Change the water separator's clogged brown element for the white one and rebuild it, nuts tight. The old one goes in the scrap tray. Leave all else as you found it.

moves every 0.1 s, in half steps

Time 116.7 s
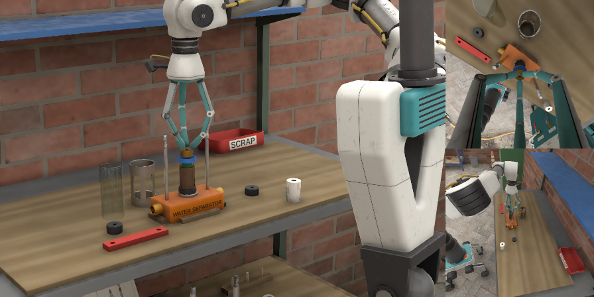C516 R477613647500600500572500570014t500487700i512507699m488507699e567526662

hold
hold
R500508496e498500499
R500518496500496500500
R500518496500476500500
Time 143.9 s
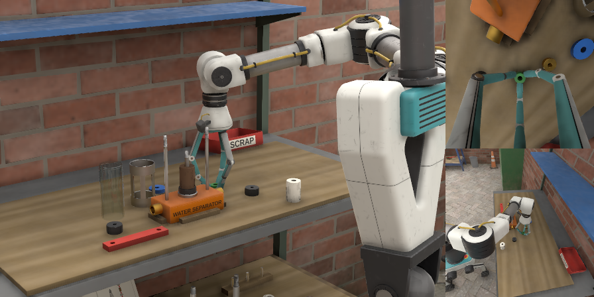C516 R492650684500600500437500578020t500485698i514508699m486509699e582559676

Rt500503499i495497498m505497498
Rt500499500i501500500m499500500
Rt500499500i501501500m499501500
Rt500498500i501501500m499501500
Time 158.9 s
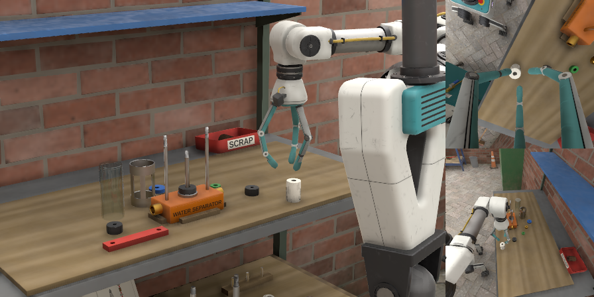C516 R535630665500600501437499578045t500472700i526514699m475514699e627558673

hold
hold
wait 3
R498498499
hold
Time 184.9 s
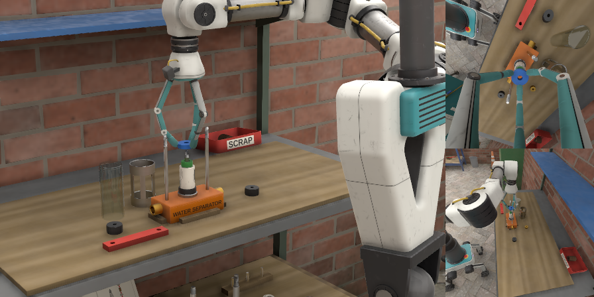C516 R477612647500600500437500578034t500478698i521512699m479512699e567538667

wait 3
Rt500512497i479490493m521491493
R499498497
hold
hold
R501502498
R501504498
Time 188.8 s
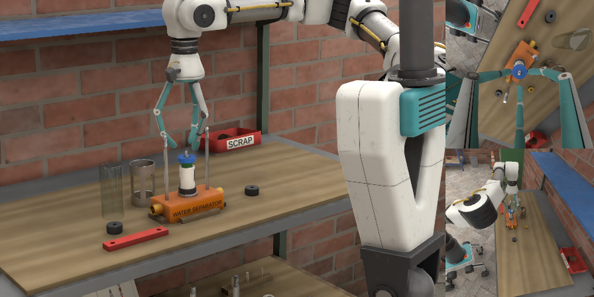C516 R477611649500600500430500572043t500473700i524514699m476514699e567539668

R495424561502418501500t500504499i496497499m505497499
R492462590500396500500t500501500i499499501m501499501
R491504608500384500500t500504499i496498499m504498499e502536512
R490546610500378500500t500499501i501500501m499500501e496552516
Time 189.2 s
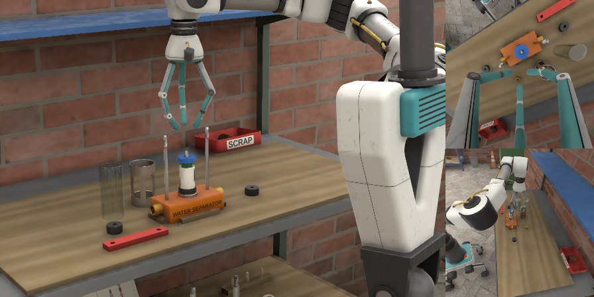C516 R476605663500600499403500524034t500477699i520512699m480512699e568540668

R491574604502374501500
R492594590502372501500e494568515
R495608578502372501500i500501500e493568512
R495618561502376501500e492568510
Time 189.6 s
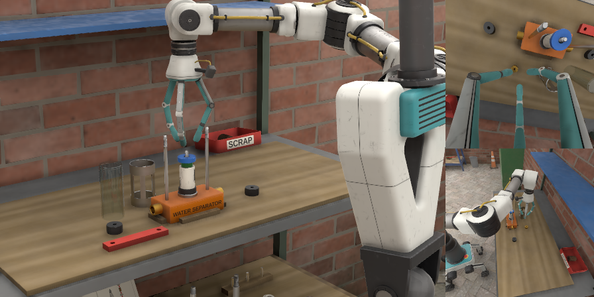C516 R475621678500600499411500455038t500474700i522513700m478512700e567550670

R497620546501386503500e496568509
R498606527501414503500e495560507
R500584515502446501500e499546504
R500552504502474501500
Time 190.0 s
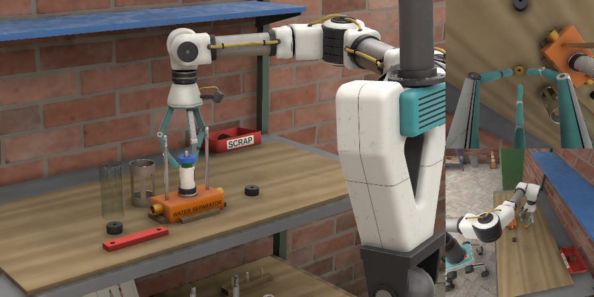C516 R474638683500600499440499420038t500474700i522513700m478512700e566559672

hold
hold
hold
hold
R500504496
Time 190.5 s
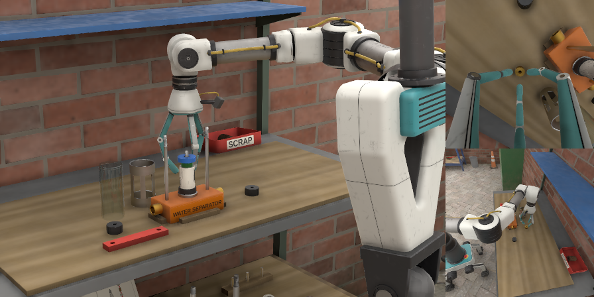C516 R474640683500600500442500418038t500474700i522513700m478512700e566561672

R500512496
R501526496
R501536496502500501500
R501542496
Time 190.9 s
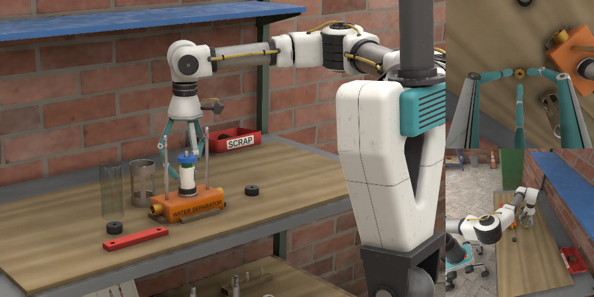C516 R474644683500600500442500419038t500474700i522513700m478512700e566563672

R501542496
R501534496
R501522498
R499510497
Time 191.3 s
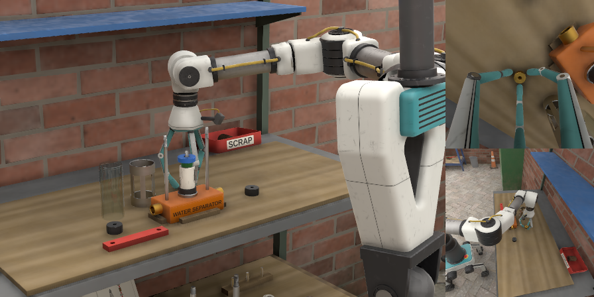C516 R474650683500600500442500419038t500474700i522513700m478512700e566566672

hold
hold
Rt500504500i498498500m503498500
Rt500510500i493495500m508496500
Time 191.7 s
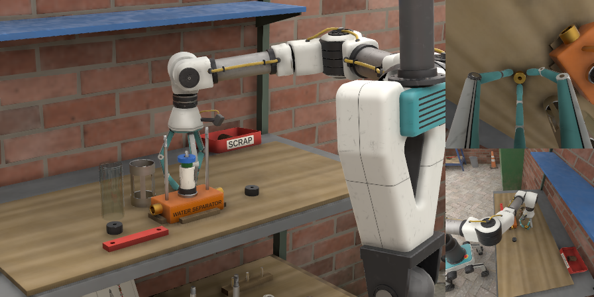C516 R474651683500600500442500418034t500477700i521512700m480511700e566566672

Rt500503499i498499499m502499499
Rt500507498i492495498m509495498
Rt500512496i485492495m515491495
Rt500517494i479488492m522487491
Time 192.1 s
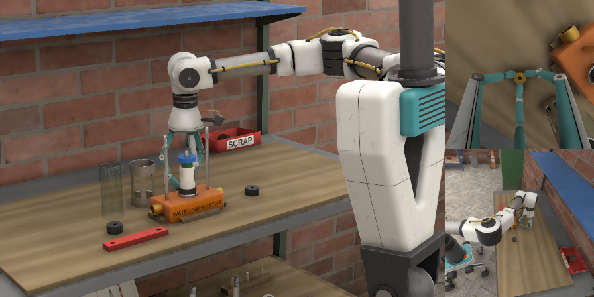C516 R474651683500600500442500418022t500483699i516509699m485509699e566566672

hold
Rt500515495
Rt500514496i480489492
hold
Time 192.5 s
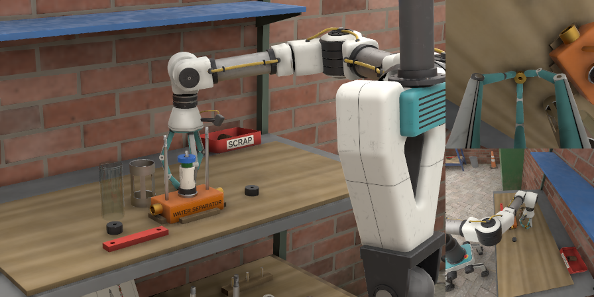C516 R474651683500600500442500418021t500484698i516509699m485509699e566566672

hold
R501488496
R501474496500498500500
R501446496500488500500e498474499
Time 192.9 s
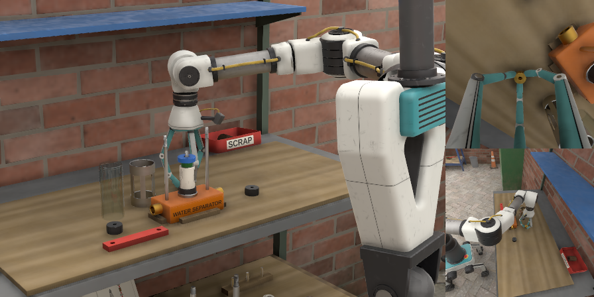C516 R474649683500600500443500418021t500484698i516509699m485509699e566566672

R501418492500474500500
R501392486500448500500
R502378473500424500500
R502372462500406500500i479489492m521489492e502446494
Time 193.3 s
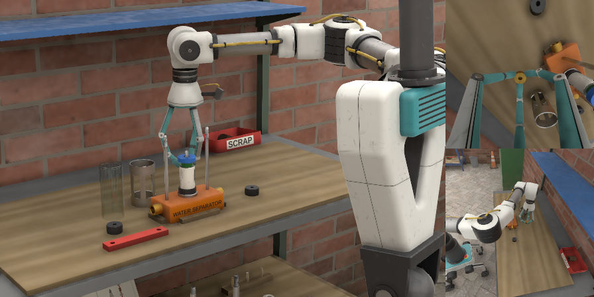C516 R474633681499600500469500405021t500484698i516509699m485509699e567559672

R504374448500398500500
R506382431500396500500
R507392417500396500500
R510408400500396500500
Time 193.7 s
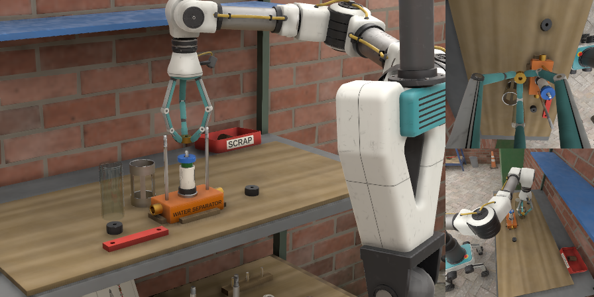C516 R475614670499600500526500403021t500484698i516509699m485509699e568551671

R510426390500396500500e499470493
R511458382501402498500
R512486384501412498500
R508514409501436498500
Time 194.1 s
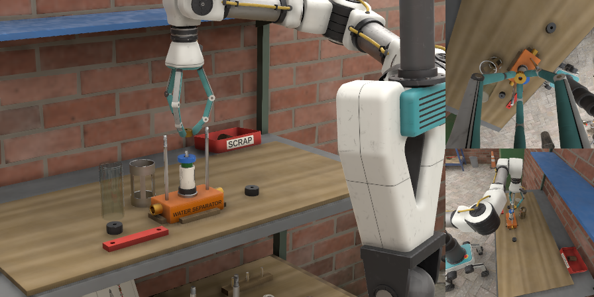C516 R477607652500600500572500431021t500484698i516509699m485509699e567547670

R507530440498462499500
R504526469
R503516486
hold
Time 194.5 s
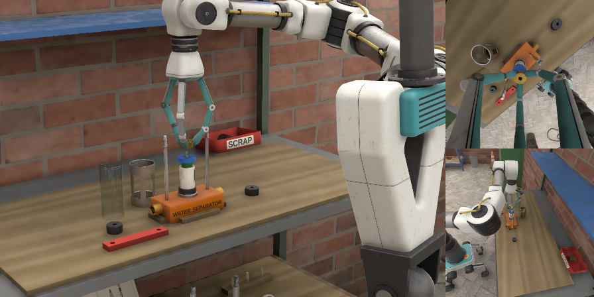C516 R477612647500600499579500439021t500484698i516509699m485509699e566549670

hold
hold
R498500499
R497504501
R497510501t500513496i478490492
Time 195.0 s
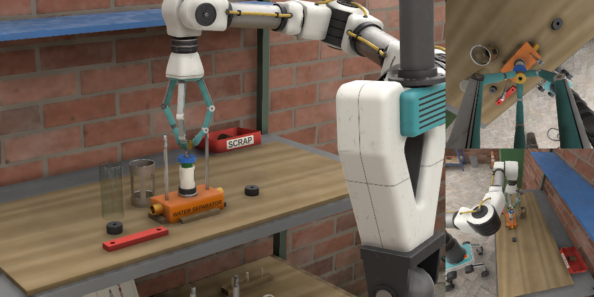C516 R477612647500600499579499439021t500484698i516509699m485509699e566550670

R498516499
R499518497
R501520496
R501516496m522490491
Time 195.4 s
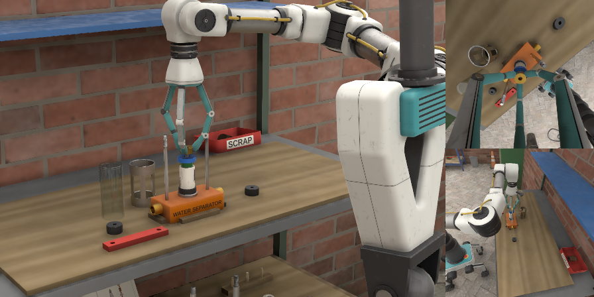C516 R477616647500600499579499439021t500484698i515509699m485509699e566551670

R501512498502504501500
R499504497502526501500e500498500
R499500497500552500500
R499500497500574500500
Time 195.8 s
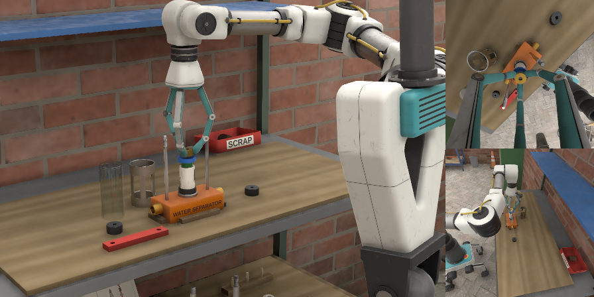C516 R477617647500600500568500427021t500485698i516509699m486510699e566551670

R501500498500580500500t500509497i484492494m516491494e503490499
R501500498500560500500t500503499i494498498m505497498
Rt500499500i500501500m499500500
R500500496500514500500t500499500i500501500m499500500
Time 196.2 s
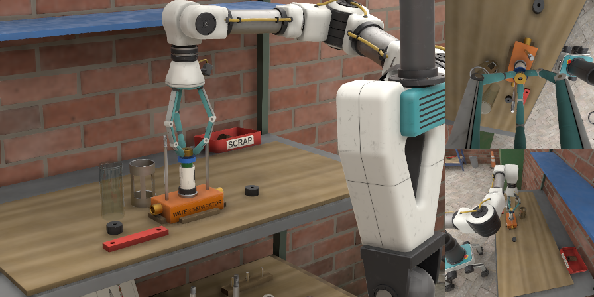C516 R477617647500600499543500410025t500483698i518510699m484511699e566550670

Rt500498500i501501500m498500500
Rt500498500i501501500m498501500
Rt500497500i502502500m497502500
hold
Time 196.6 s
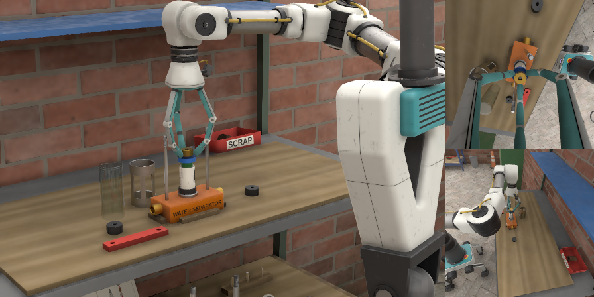C516 R477617647500600500541500409030t500480698i520511699m482512699e566550670

R501498498t500498500m498501500
Rt500497500m498500500
R501494498t500497500
R501478496t500498501
R503462497t500501501i499499500m501499500
